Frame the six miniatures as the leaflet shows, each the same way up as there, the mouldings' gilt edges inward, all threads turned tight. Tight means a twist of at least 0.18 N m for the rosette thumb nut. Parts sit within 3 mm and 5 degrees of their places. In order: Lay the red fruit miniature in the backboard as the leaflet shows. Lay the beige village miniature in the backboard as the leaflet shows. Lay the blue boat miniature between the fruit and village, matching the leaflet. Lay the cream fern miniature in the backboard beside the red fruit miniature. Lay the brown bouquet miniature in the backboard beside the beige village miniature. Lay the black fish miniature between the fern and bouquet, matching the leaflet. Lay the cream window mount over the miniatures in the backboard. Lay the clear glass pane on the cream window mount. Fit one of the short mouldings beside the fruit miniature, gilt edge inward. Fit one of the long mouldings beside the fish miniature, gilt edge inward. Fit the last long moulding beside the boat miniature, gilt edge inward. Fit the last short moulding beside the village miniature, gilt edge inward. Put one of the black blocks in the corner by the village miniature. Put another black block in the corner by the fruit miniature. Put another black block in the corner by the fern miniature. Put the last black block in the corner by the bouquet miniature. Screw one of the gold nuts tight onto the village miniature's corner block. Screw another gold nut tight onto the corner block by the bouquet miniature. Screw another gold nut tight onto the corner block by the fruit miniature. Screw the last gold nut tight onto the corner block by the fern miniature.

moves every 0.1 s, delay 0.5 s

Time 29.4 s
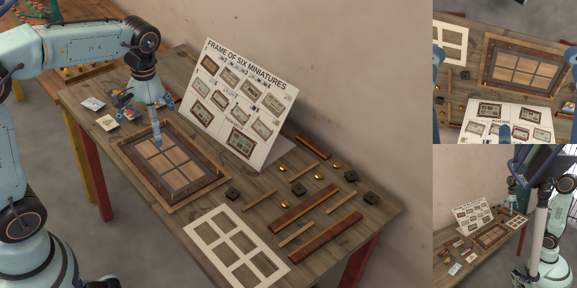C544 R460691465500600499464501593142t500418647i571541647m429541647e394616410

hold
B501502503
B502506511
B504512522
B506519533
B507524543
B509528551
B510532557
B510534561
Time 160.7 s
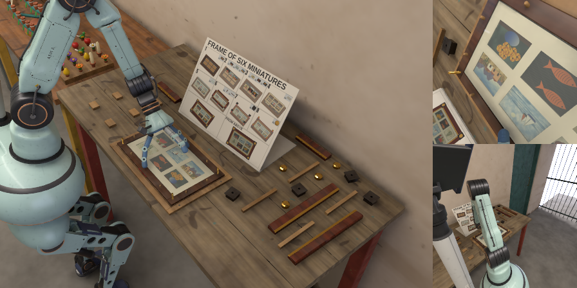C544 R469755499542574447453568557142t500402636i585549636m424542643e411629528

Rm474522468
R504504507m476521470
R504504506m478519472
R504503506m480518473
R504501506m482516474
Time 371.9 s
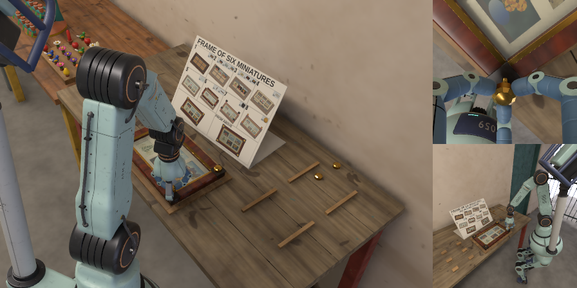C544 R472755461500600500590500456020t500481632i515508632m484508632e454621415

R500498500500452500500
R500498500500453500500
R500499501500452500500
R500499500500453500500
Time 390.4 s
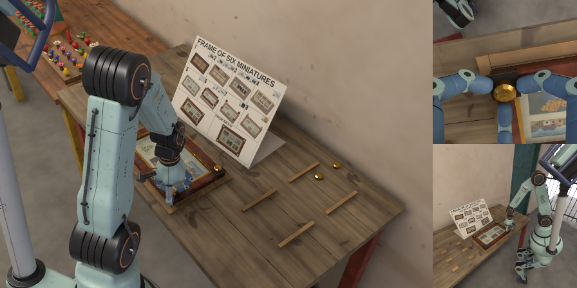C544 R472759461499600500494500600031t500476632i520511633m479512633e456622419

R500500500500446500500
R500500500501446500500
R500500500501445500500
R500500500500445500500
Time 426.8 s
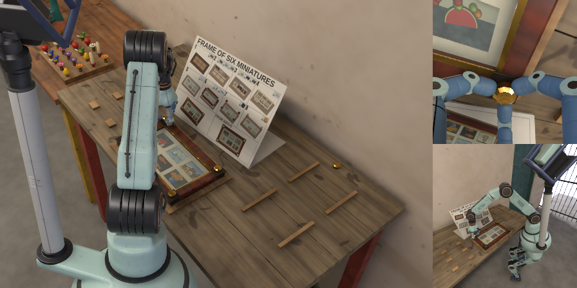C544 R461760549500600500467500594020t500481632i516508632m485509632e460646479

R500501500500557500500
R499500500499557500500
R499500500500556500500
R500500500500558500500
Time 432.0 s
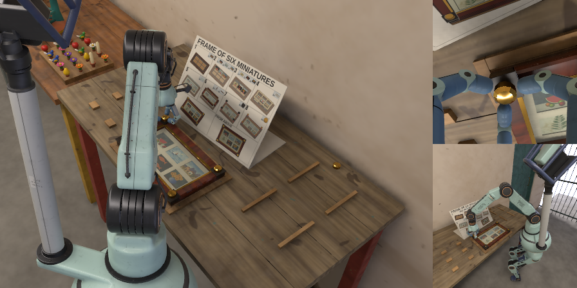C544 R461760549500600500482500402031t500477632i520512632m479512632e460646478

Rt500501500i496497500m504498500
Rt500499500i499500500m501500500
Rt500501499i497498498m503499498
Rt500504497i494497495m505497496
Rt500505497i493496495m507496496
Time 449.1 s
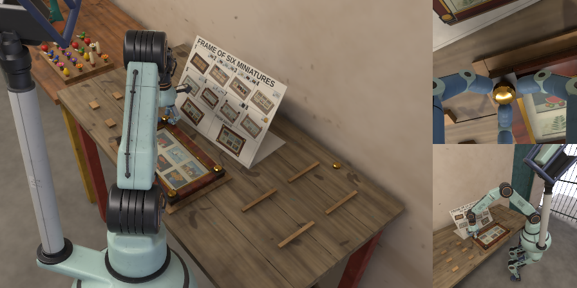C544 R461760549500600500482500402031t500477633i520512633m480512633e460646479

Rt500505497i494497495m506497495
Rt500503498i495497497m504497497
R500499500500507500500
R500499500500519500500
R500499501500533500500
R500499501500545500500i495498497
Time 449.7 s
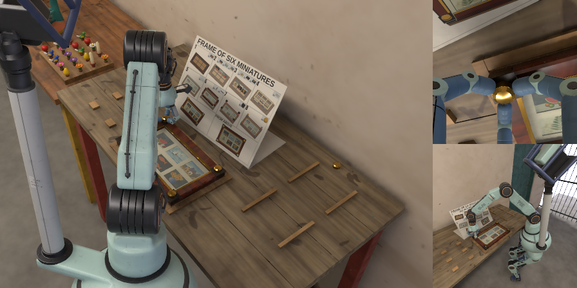C544 R461760549500600500482500402022t500480632i516509633m483509632e460646479

R500499500500552500500t500503499m505497498
R500499500499554500500t500504498i494497496m505496497
R500499501499555501500i493497496m506495496
R500499501500555500500
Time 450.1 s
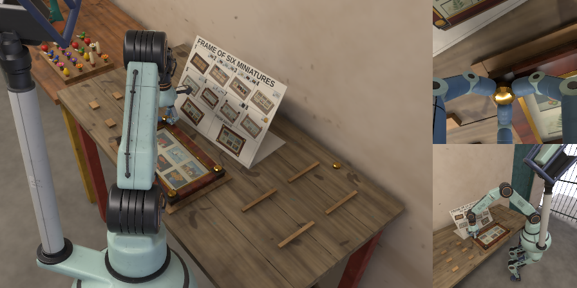C544 R461760549500600500469500405022t500480632i516508632m484509632e460646479

R501499500500555500500
R501499500500556500500
R501499500500555500500
R501499500500555501500
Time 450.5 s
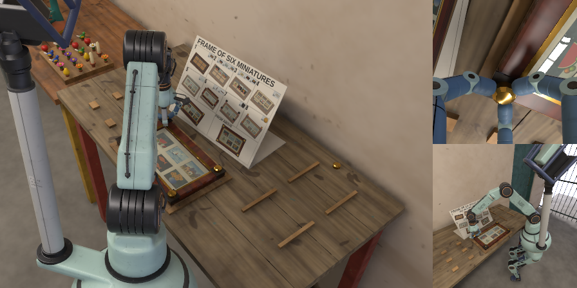C544 R461760549500600500413500451021t500481632i516508632m484510632e460646479

R501499500500555501500
R501499500499554500500
R501499500499554500500
R501499499500555501500
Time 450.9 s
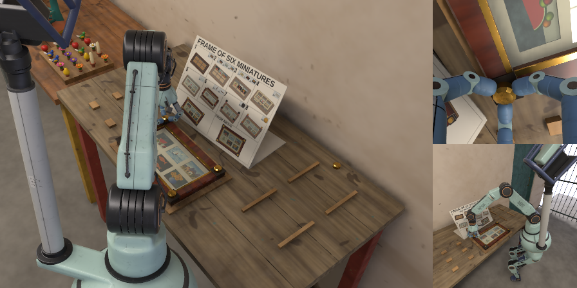C544 R461760549500600500405500532021t500481632i516509632m484509632e460646479

R501499499500555501500
R501499499500555500500
R500499499499554500500
R500499499499555500500
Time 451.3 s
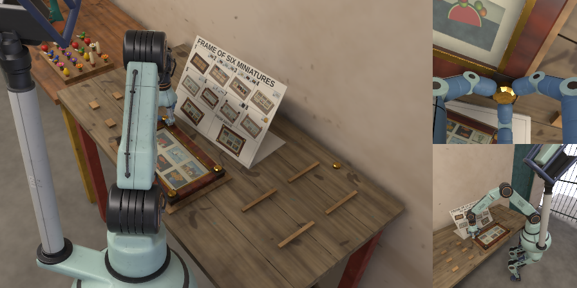C544 R461760549500600500460500591021t500481632i516509633m484509632e460646479

R500499499500555500500
R500499499500555500500
R500499499500555500500
R500499499500555500500
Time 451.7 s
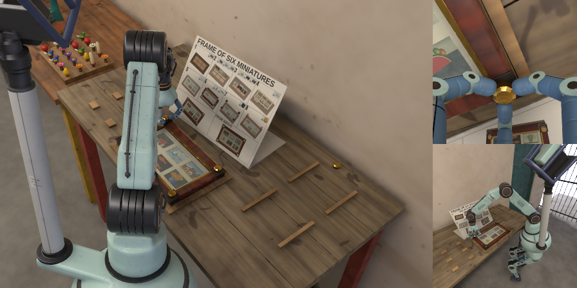C544 R461760549500600500540500592021t500481632i516508633m484509632e460646479

R500499499500555500500
R500499499500555501500
R500499500500555501500
R500499500500555500500
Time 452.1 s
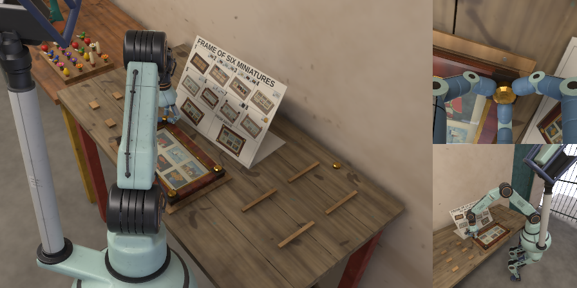C544 R461760549500600500595500532021t500481632i516508633m484509632e460646479

R499499500499550500500
R499499500499543500500
R500499500500529500500
R500499500500514500500
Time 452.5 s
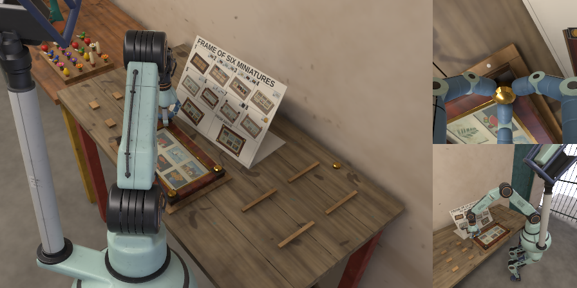C544 R461760549500600500587500451021t500481632i516508633m484509632e460646479

Ri493497495m505494496
hold
hold
R500499500500486500500t500502499i497498498m503498498
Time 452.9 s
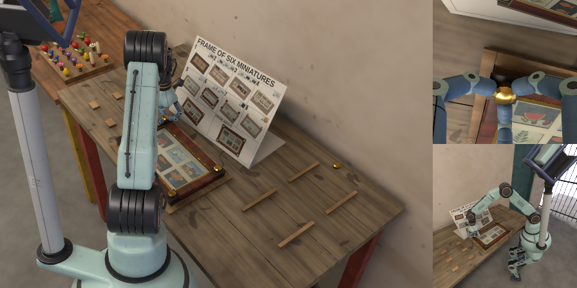C544 R461760549500600500531500405021t500481632i516508632m484509632e460646479

R500498500501471500500t500501500i500500501m501500500
R499498500501458500500t500498500i502501500m499502500
R499498500500448500500t500496500i504501500m497503500
R500498500500444499500i503501499
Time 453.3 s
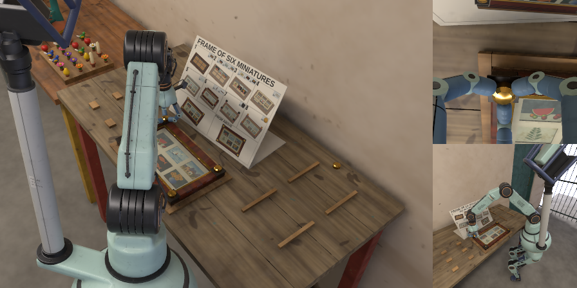C544 R461760549500600500519500402021t500481632i515508632m484508632e460646479

R500499500500443500500
R500500500500443500500i502501500
R501501500501443500500i502501500m499501500
R500500500501442500500i501501500
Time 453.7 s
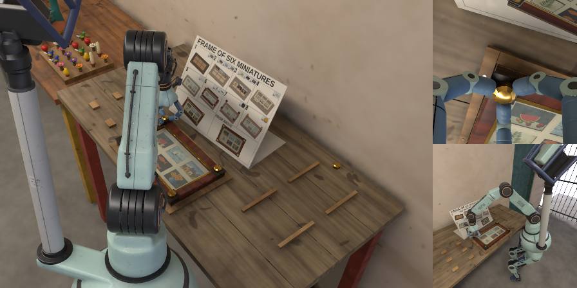C544 R461760549500600500555500417023t500480633i516510633m482509633e460646478

R500500500500443500500
R500500500500443500500i500501500
R500500500500443500500
R500500500500443500500
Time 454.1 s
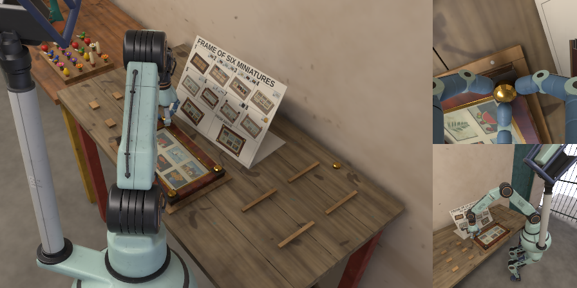C544 R461760549500600500599500486030t500476632i520510632m480511633e460646478

R500500500500442500500
R500500500501443500500
R500500500501443500500
R500500500500443499500
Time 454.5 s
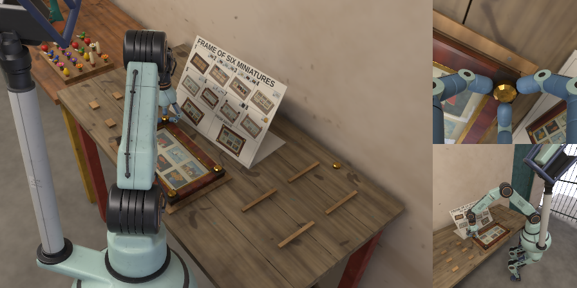C544 R461760549500600500574500567031t500476632i520511632m479512633e460646478

R500500500500442499500
R500500500500443500500
R500500500500443500500
R500500500501442500500
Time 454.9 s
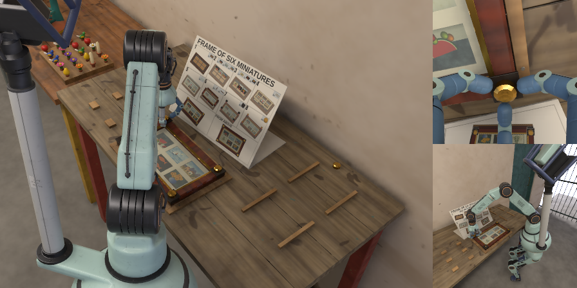C544 R461760549500600500497500600032t500476632i521512632m479512633e460646478

R500500500501443500500
R500500500500442500500
R500500500500444499500
R500500500501442500500
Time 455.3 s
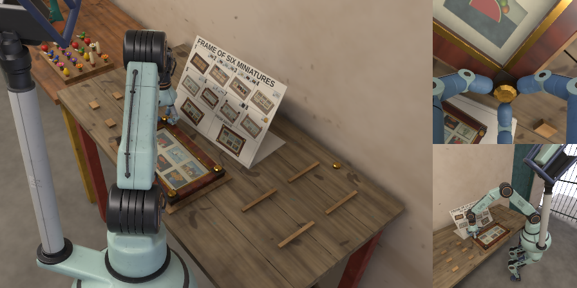C544 R461760549500600500422500563032t500476632i521512632m479512633e460646478

R500501500501444500500
R500501500500452500500
R500501500500462500500
R500501500500478500500
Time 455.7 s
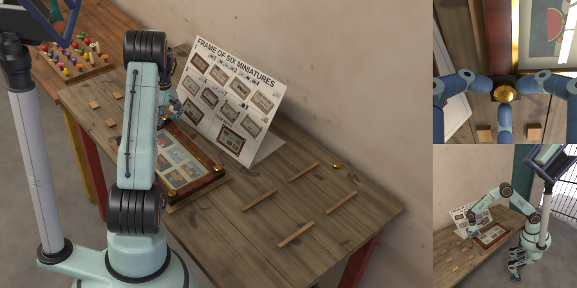C544 R461760549500600500402500481032t500476632i521512632m479512633e460646479

R500500500500493500500
R500500500
hold
hold
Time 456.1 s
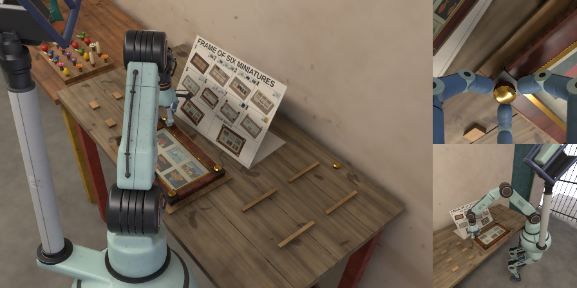C544 R461760549500600500446500416032t500476632i521512632m479512633e460646479

hold
hold
R500501500
hold
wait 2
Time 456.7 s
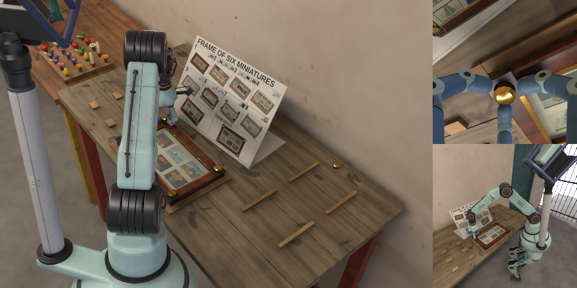C544 R461760549500600500464500407032t500476632i521512632m479512633e460646479

Rt500505500i496498500m505498500
hold
Ri496498500m505497500
Rt500503500i496497500m504497500
Rt500498500i496497500m500499500
Rt500501498i497498498m504498497
Rt500506496i492495494m510494493
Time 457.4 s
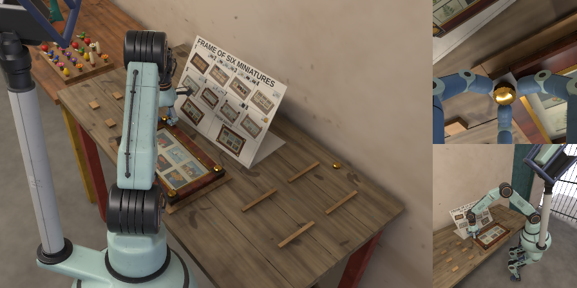C544 R461760549500600500464500407030t500477632i520512632m480512633e460647479

Rt500510494i487493490m515492489
R500500500500507500500t500507496i490495493m511493492
R500499500500519500500t500507496i490494493m511493492
R500499500500533500500t500506497i490495494m510493493
R500499501500546500500
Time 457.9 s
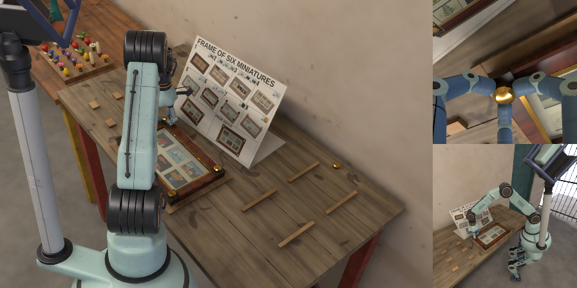C544 R461760549500600500464500407023t500480632i516509633m483510633e460646479

R500498501500554500500t500507496i490495493m511493492
R501498500500556500500t500508495i488494492m512492491
R501498500500556500500t500509494i487493490m514491489
R501498500499556500500t500510494i486492490m515490489
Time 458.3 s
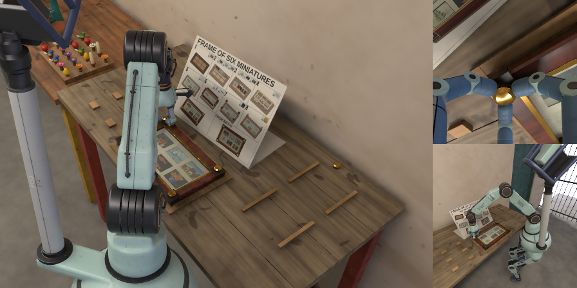C544 R461761549500600500452500412020t500482632i515509632m485509632e460647479

R501498500499556500500
R501498500500556500500
R501498500500556500500
R501499500500557501500
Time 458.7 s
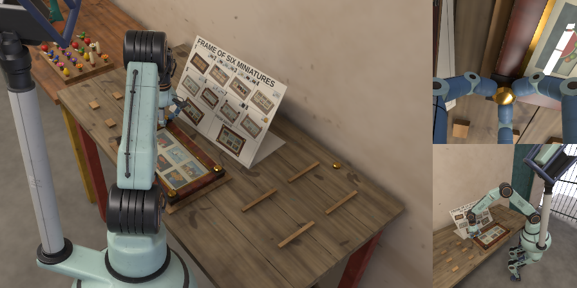C544 R461761549500600500405500469020t500482632i515509632m485510632e460646479

R501499499500555501500
R501499499499556500500
R500499499499555500500i484493489m513489489
R500499499499554501500
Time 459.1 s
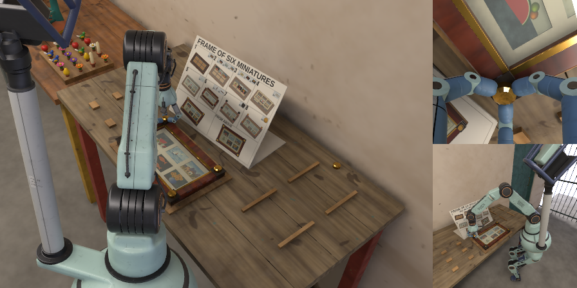C544 R461761549500600500413500550020t500482632i516508632m485510632e460646479

R500499499500550501500
R500499499500541500500
R500499499499537500500
R500499499499536501500i483495488m511487489
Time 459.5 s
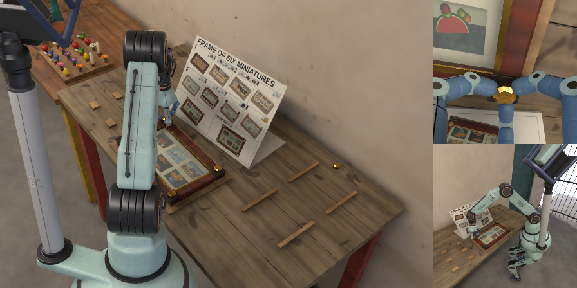C544 R461761549500600500480500598020t500482632i516508632m486510632e460646479

R500499500500530501500
R500499500500521500500i482498488m509484489
R500499500500514500500
R500500500500499500500
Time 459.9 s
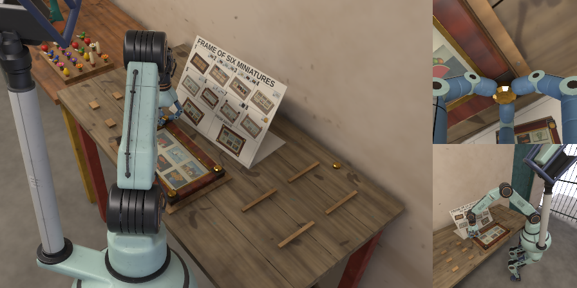C544 R461761549501600501550499587020t500482632i517507632m487511632e460646479

Ri481499488m509482489
hold
hold
hold
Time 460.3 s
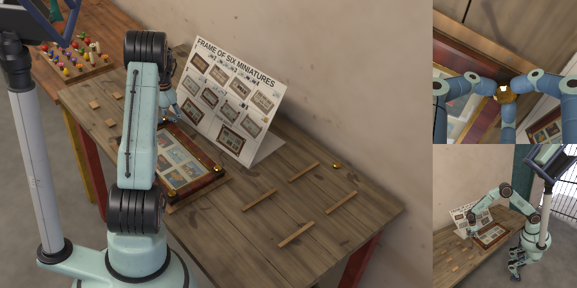C544 R461761549500600500582500558020t500482632i518505632m488513632e460647479

Rt500509494i484496490m510486490
Rt500504497i492499496m505494496
Rt500499500i500501500m500500501
Rt500497500i502502500m498501500
Rt500495500i503503500m495502500
Rt500493500i505505500m491502500
Rt500495500i505506500m491501500
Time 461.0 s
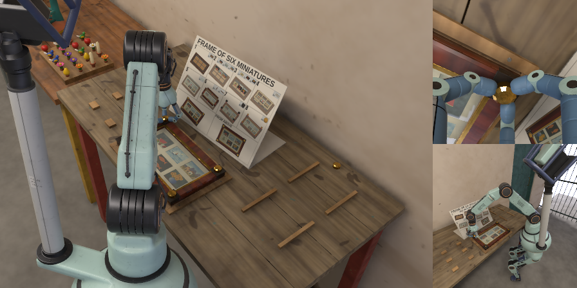C544 R461761549500600499581500559020t500481632i517506632m487512632e460647479

Ri504505501m494500501
Ri501503501
Rm499499501
hold
hold
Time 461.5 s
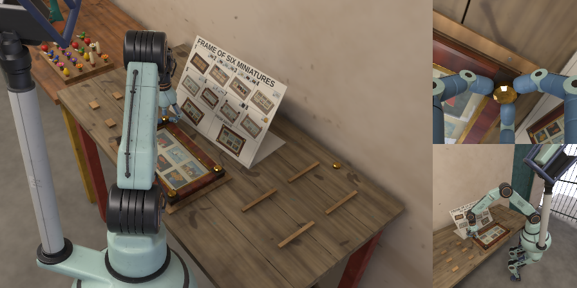C544 R461761549500600500581500558029t500476632i520509632m483514632e460647479

R502488497500499500500
R507476491500497500500
R519478477500492500500
R530487464500487500500
R536495457499484500500
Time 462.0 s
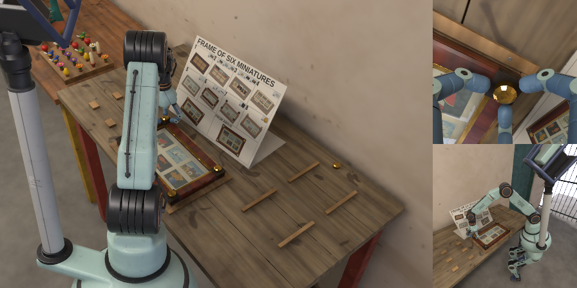C544 R461760549500600500581500558037t500473632i523513632m478513632e460646479

R537499455499483500500i500499500
R537500455499483499500
R537500455500483499500
R537501454499483499500
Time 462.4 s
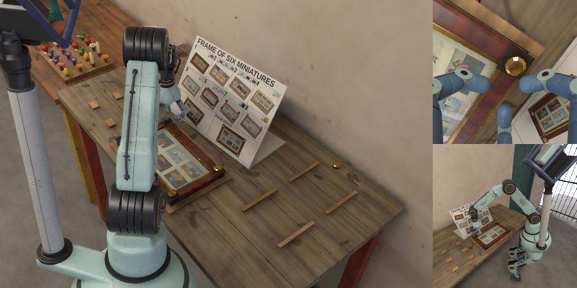C544 R466753542500600500576500565037t500473632i523514633m477513633e462641473

R538501454499483499500
R537500455499483499500
R537500455499483499500
R538500457499483499500
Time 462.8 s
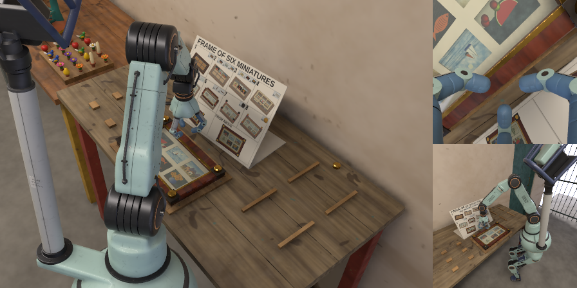C544 R482752522500600500557500582037t500473632i523513633m477513633e467632461

R540500458499482499500
R544501462499481499500
R547501467499480499500
R552500474499479498500
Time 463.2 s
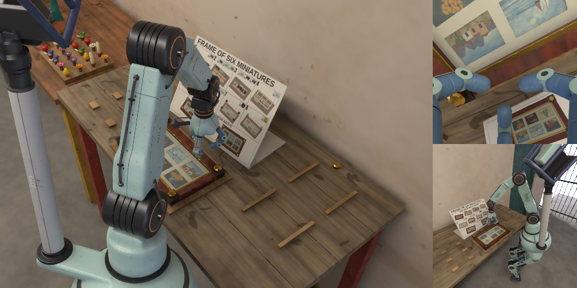C544 R497752501501600500534500594037t500473632i523513633m477513633e471626450

R555500481499478498500
R557501490499477499500
R559501498500476499500
R560501507500477498500
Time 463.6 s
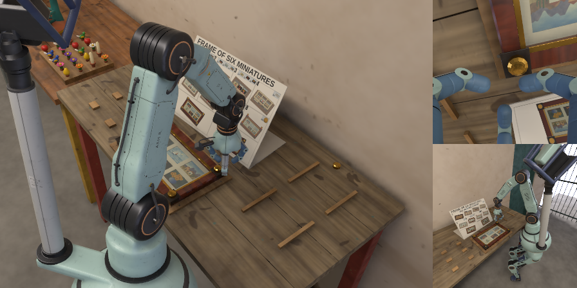C544 R515753483501600500506500600037t500473632i523513633m477513633e475624443

R558501513500478498500
R556500518500478498500
R555500522500479498500
R555501523500480498500
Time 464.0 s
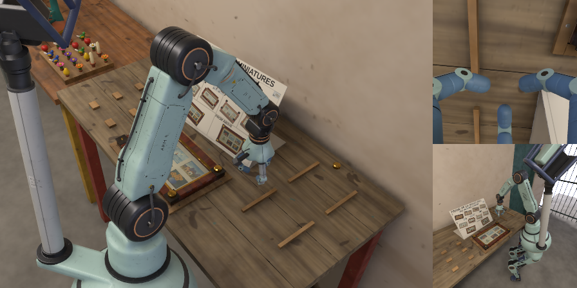C544 R538752476501600500473500596037t500473632i523513633m477513633e484627443

R555501524500480499500
R554501523501479499500
R554501523501479498500
R553503523501480498500
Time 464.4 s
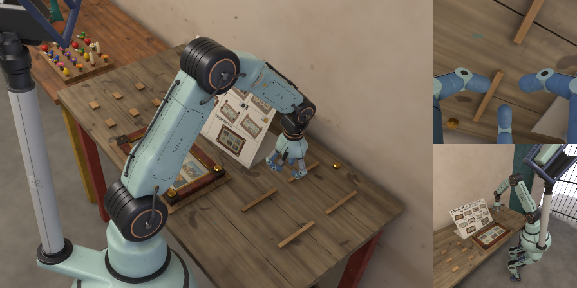C544 R563752481502600501442501582037t500473632i523513633m477513633e499635448

R548507521501482499500
R532515514501488499500
R515520507501495499500
R504514503
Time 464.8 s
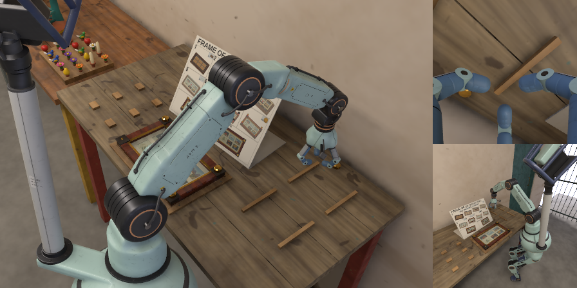C544 R587752490502600502420501560037t500473632i523513633m477513633e514650453

hold
R500501501500500499500
hold
R500500500
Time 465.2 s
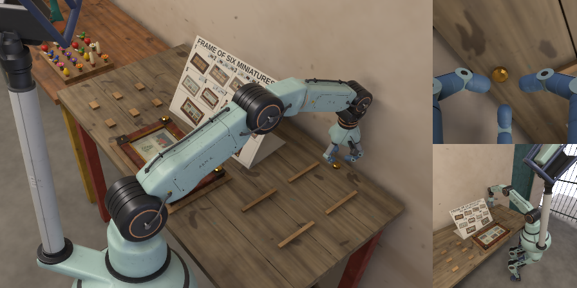C544 R605757497502600503409501541037t500473632i523513633m477513633e528672456

R500502500
R502511502
R503521505
R502522504
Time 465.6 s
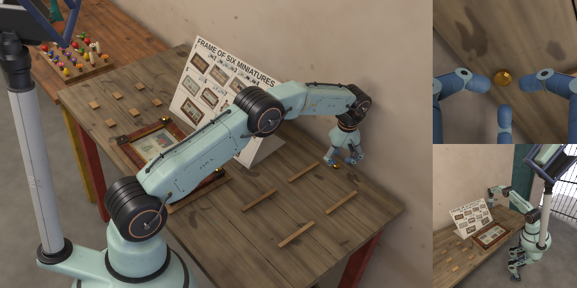C544 R605759497503600503408502540037t500473632i523513633m477513633e529674456

R501517502
R500510501
R499507500
R500504500
